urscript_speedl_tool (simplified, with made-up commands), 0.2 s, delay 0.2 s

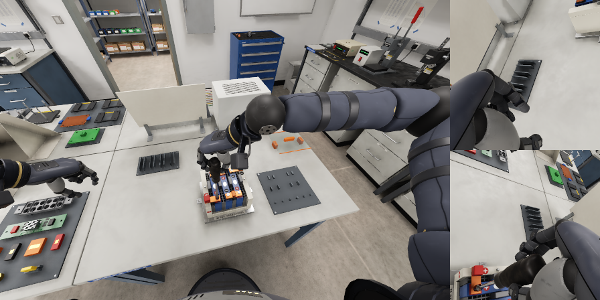R -29 371 268, 0 100 1, -94 0 33, 26, tips 15 24 124, 24 66 125, 6 65 125, -10 41 57, -22 41 52. L -418 431 239, 0 100 0, -53 0 -85, 19, tips 15 -23 125, 16 -70 125, 6 -43 74, -10 -40 66, -21 -39 59. Base. Camera 674, 0 74 67, 100 0 0

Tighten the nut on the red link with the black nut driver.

right: speedl(in_tool([0.003, 0.001, -0.001, 0.00, 0.01, 1.82]), a=5)
right: rq_move(225)
right: set_thumb([0.000, 0.000, 0.000])
right: set_index([0.000, 0.000, 0.000])
right: set_middle([0.000, 0.000, 0.000])
right: set_ring([-0.004, 0.007, -0.006])
right: set_little([0.000, 0.000, 0.000])
left: speedl(in_tool([0.000, 0.000, 0.000, 0.00, 0.00, 0.00]), a=5)
left: rq_move(206)
left: set_thumb([0.000, 0.000, 0.000])
left: set_index([0.000, 0.000, 0.000])
left: set_middle([0.000, 0.000, 0.000])
left: set_ring([0.000, 0.000, 0.000])
left: set_little([0.000, 0.000, 0.000])
set_base([0.000, 0.000, 0.00])
